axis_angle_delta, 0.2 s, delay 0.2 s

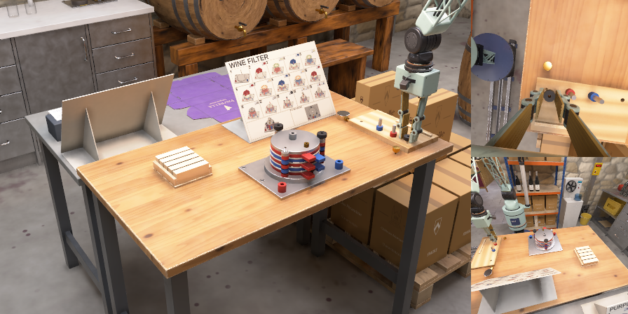R 639 -111 28, 0 0 -100, 100 -1 0, 31. Camera -432 1355 899, 72 -49 -48, -57 -82 -2

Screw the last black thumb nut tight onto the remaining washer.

position: 0.1 0.7 1.5; rotation: 0.00 0.00 1.00 2.0; gripper: 2.0
